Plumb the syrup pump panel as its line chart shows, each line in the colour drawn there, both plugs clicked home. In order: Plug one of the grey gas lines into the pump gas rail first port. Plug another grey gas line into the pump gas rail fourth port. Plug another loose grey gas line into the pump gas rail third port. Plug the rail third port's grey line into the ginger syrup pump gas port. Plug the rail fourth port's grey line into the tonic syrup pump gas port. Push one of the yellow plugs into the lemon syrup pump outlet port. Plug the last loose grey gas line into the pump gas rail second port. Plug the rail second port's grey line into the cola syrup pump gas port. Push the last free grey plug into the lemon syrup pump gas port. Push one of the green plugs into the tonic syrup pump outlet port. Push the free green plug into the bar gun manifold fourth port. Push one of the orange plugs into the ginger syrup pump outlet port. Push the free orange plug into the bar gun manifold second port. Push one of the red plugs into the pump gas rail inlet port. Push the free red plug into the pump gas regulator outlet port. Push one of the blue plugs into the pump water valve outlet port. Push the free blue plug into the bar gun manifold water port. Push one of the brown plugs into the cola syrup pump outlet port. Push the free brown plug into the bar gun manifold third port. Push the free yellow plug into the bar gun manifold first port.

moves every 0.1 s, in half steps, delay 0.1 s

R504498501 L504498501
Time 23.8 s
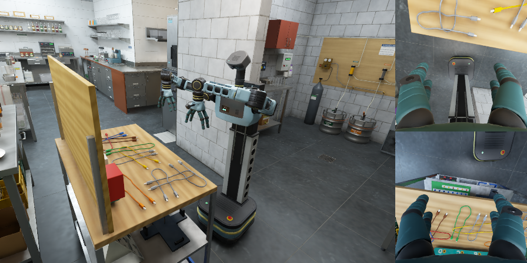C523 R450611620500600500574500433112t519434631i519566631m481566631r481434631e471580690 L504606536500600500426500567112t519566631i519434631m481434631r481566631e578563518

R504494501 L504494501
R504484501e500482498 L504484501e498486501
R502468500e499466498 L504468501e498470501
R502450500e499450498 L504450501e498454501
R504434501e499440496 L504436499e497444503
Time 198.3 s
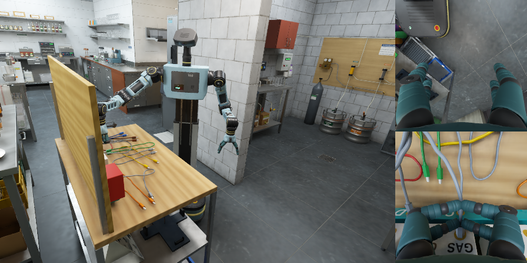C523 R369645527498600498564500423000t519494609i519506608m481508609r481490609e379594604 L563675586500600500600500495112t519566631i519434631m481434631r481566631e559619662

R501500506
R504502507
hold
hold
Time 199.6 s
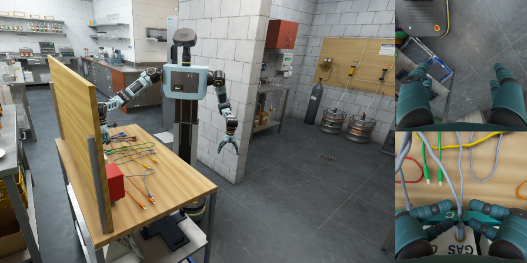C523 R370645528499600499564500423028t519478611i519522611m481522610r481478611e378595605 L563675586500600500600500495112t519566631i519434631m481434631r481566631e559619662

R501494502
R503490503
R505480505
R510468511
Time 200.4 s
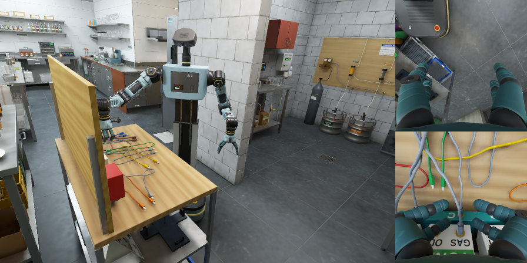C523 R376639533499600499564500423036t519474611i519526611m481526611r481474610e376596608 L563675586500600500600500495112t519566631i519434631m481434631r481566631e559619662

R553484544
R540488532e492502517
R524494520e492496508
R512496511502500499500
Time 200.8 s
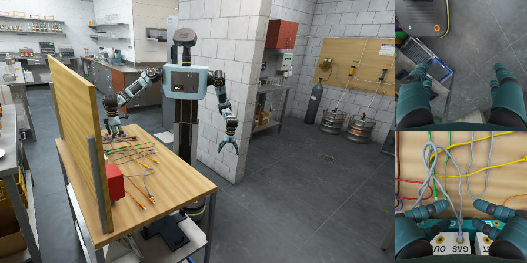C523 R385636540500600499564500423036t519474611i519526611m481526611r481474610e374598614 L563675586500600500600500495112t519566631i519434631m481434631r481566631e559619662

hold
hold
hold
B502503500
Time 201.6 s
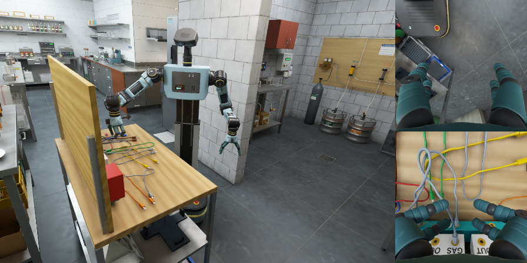C523 R390635536501600500564499423036t519474611i519526611m481526611r481474610e378597610 L567674581501600500600499495112t519566631i519434631m481434631r481566631e563619658

R508500494 B542542499
B542543500
B539540499
B533534499
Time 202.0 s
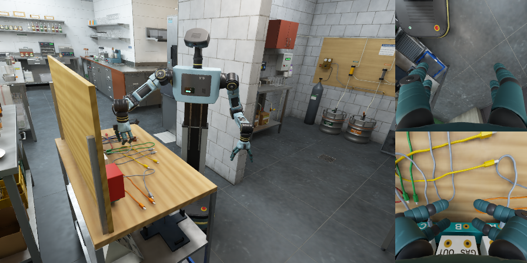C523 R408636516500600501564500423036t519474611i519526611m481526611r481474610e393597593 L585675561500600500600500494112t519566631i519434631m481434631r481566631e579619640

B525525499
B515514500
hold
hold
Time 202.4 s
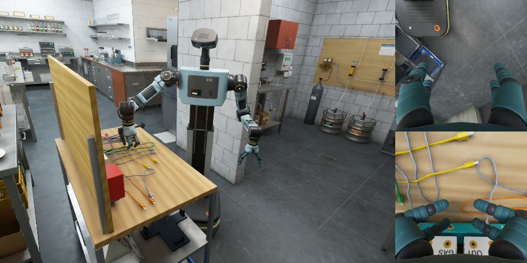C523 R416635507500600501564501423036t519474611i519526611m481526611r481474610e403597582 L594675552500600500600500494112t519566631i519434631m481434631r481566631e589619629

hold
hold
hold
hold
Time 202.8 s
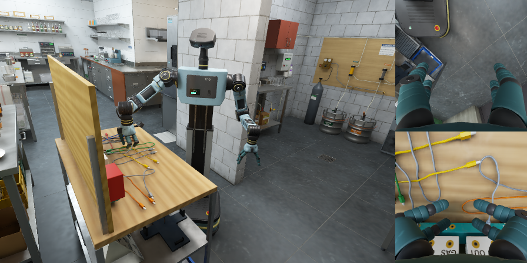C523 R415636508500600500564500423036t519474611i519526611m481526611r481474610e404597581 L592675553500600500600500494112t519566631i519434631m481434631r481566631e589619629

hold
hold
hold
hold
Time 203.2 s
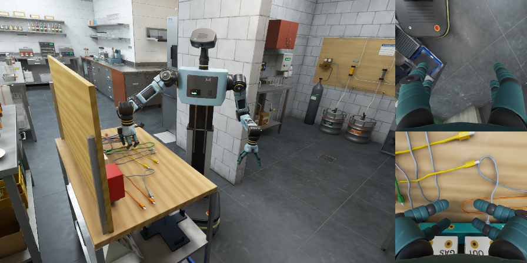C523 R415636508500600500564500423036t519474611i519526611m481526611r481474610e404597581 L593675552500600500600500494112t519566631i519434631m481434631r481566631e589619629

hold
hold
R505504505500484500500
R510510509500468500500
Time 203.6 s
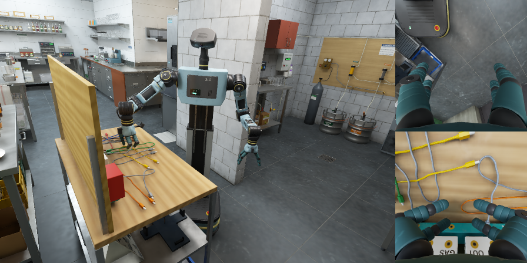C523 R415636508500600500564500423036t519474611i519526611m481526611r481474610e404597581 L593675552500600500600500494112t519566631i519434631m481434631r481566631e589619629

R519520515500442500500
R525528516500424500500
R528532519500412500500
R528534519500406500500
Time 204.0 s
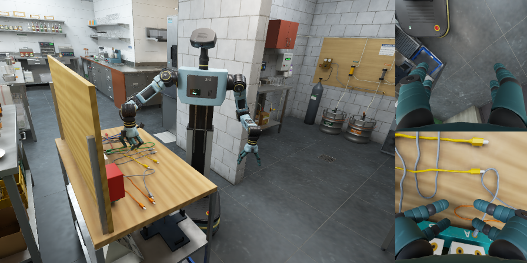C523 R418639509500600500586500448036t519474611i519526611m481526611r481474610e403597583 L593675552500600500600500494112t519566631i519434631m481434631r481566631e589619629

R530532520500406500500
R530532522500406500500
R530534522500406500500
R530534520500404498500
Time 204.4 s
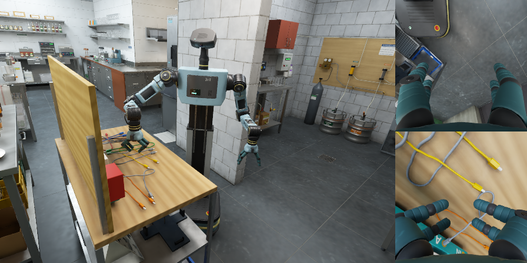C523 R422644512499600500600501493036t519474611i519526611m481526611r481474610e401597585 L593675552500600500600500494112t519566631i519434631m481434631r481566631e589619629

R530534520500404498500
R530532520500406498500
R526528519498418500500
R521524515498432500500
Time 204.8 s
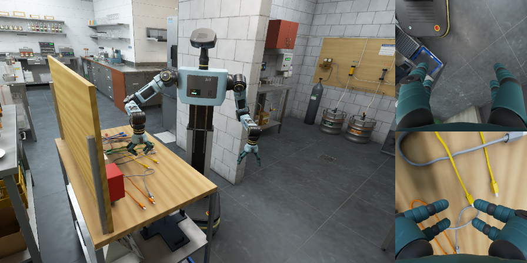C523 R428651515500600500585500552036t519474611i519526611m481526611r481474610e400596586 L593675552500600500600500494112t519566631i519434631m481434631r481566631e589619629

R516518512500448500500
R512512509500462500500
R507506506500476500500
hold
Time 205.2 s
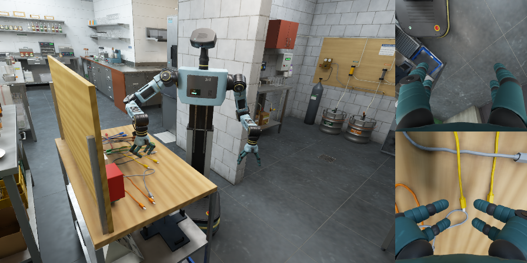C523 R430654517500600500566500575036t519474611i519526611m481526611r481474610e400596587 L593675552500600500600500494112t519566631i519434631m481434631r481566631e589619629

R501500502
hold
hold
R497514505500498500500t500503498i500497498m500497498r500504498
R489532510500494500500
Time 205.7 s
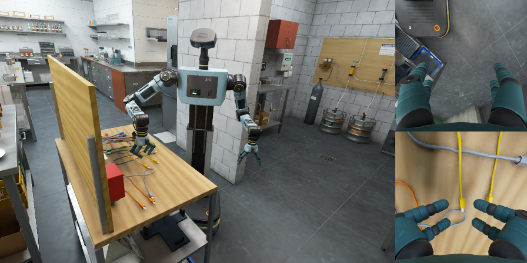C523 R431654517500600500564500577036t519474611i519526611m481526611r481474610e399596587 L593675552500600500600500494112t519566631i519434631m481434631r481566631e589619629

R484556515502492500500i500496499r500504499
R481568518501490502500t500505500i500495500m500495500r500505500
R484568515501492502500t500505500i500495500m500495500
R489560510500494502500t500504498i500494497m500494497r500506497
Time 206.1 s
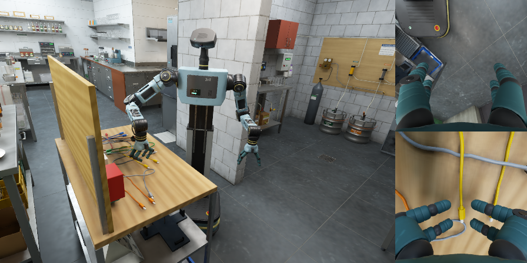C523 R428663519499600501560499580027t519479609i519522609m481522609r481479609e400597589 L593675552500600500600500494112t519566631i519434631m481434631r481566631e589619629

R494546507t500501500i500499500m500499500r500501500
R499536506i500499500m500499500
R501524502t500500501r500499501
R501516502m500500501
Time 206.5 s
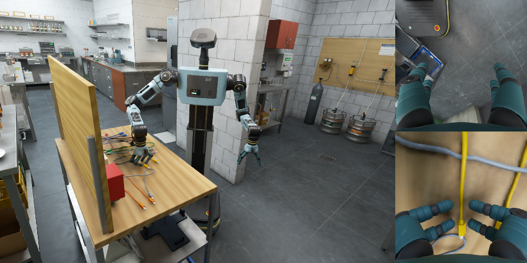C523 R427671520499600501558500581022t519481609i519519609m481519608r481482609e401599589 L593675552500600500600500494112t519566631i519434631m481434631r481566631e589619629

hold
R500502502
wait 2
Rt500505500i500495500m500495500r500505500
hold
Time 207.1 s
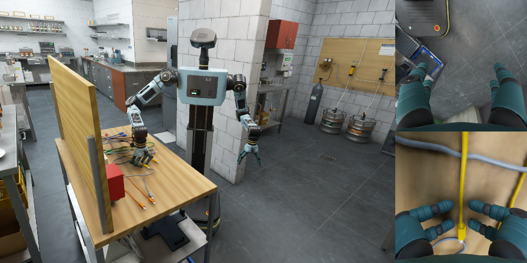C523 R427673520499600501558500581021t519481609i519518609m481519609r481481609e402600589 L593675552500600500600500494112t519566631i519434631m481434631r481566631e589619629

Rt500505500m500495500
Rt500505500i500495500m500495500r500505500
Rt500505500i500495500m500495500r500505500
Rt500505500m500495500r500505500
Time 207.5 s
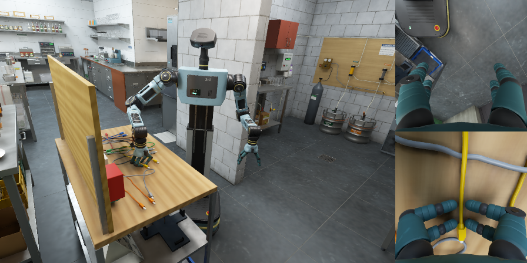C523 R427673520499600501558500581010t519487609i519513609m481513609r481487609e402600589 L593675552500600500600500494112t519566631i519434631m481434631r481566631e589619629

Rt500505500i500495500m500495500r500505500
Rt500505500i500495500m500501500r500499500
Rt500506499m500501499
Rt500507494i500491493m500490493r500510493
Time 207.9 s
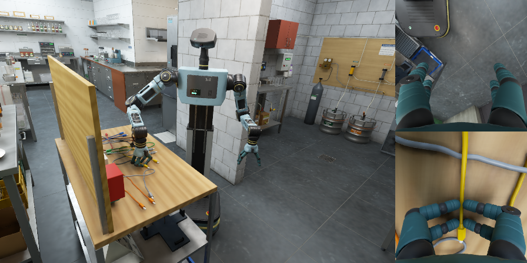C523 R427673520499600501558500581002t519492611i519510610m481510610r481489610e401600589 L593675552500600500600500494112t519566631i519434631m481434631r481566631e589619629

Rt500512488i500482484m500481485r500519485
Rt500516483i500477476m500477478r500523478
Ri500478477
Rt500515485
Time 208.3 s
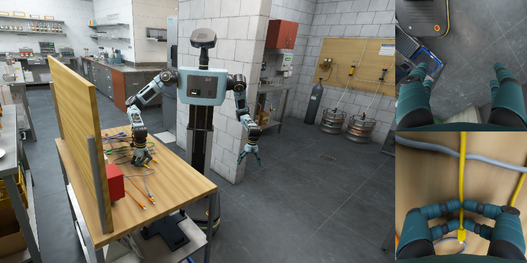C523 R427673520499600501558500581000t519493610i519509609m481509609r481491609e402600589 L593675552500600500600500494112t519566631i519434631m481434631r481566631e589619629

Rr500521479
Ri500479478
R500502502
hold
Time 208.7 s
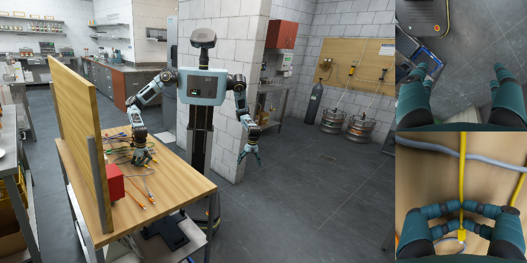C523 R427673520499600501558500581000t519493609i519509609m481509609r481491608e402600589 L593675552500600500600500494112t519566631i519434631m481434631r481566631e589619629

hold
hold
hold
hold
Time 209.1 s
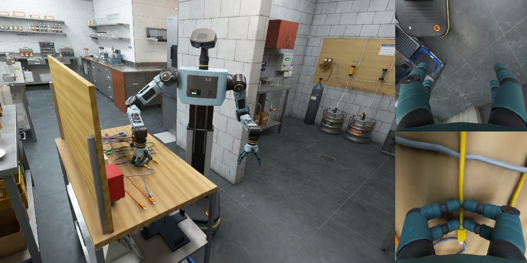C523 R427673520499600501558500581000t519493609i519509609m481509609r481491608e402600589 L593675552500600500600500494112t519566631i519434631m481434631r481566631e589619629

R500482502
R496456501
R490414500
R484378500499502498500
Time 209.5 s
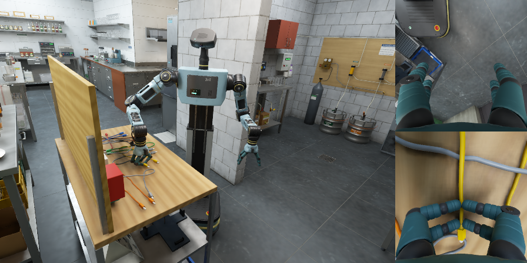C523 R426669520499600501559500581000t519493609i519509609m481509609r481491608e401599590 L593675552500600500600500494112t519566631i519434631m481434631r481566631e589619629

R475360500499516498500
R468362503499534498500
R462396505500556498500
R457432508500574498500
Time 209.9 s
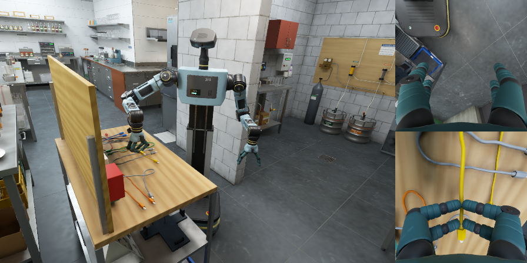C523 R422648520500600499567501574000t519493609i519509609m481509609r481491608e395591591 L593675552500600500600500494112t519566631i519434631m481434631r481566631e589619629

R456464510502586499500
R456480510502590500500
R456488510502592500500
R456492510500592500500
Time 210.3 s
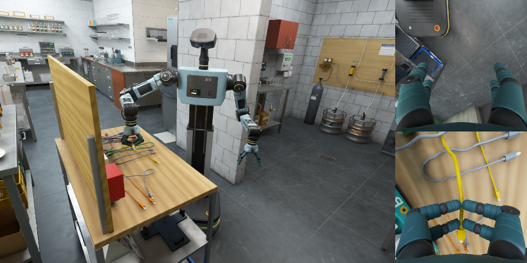C523 R415641521500600500594500535000t519493609i519509609m481509609r481491609e392587594 L592675552500600500600500494112t519566631i519434631m481434631r481566631e589619629

R456494510500592500500
R456496510500592500500e496500517
R456500510502592500500
R456502510502592500500
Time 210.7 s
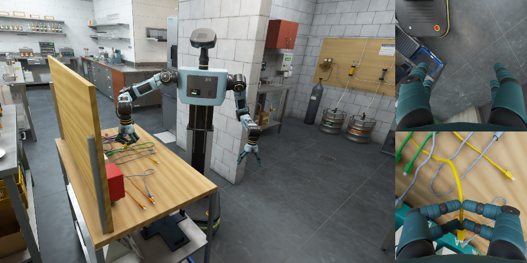C523 R407640522501600500598499482000t519493609i519509609m481509608r481491609e390586597 L592675552500600500600500494112t519566631i519434631m481434631r481566631e589619629

R455504508501592502500
R452506505500588502500
R444512493500574502500
R439516481500556500500
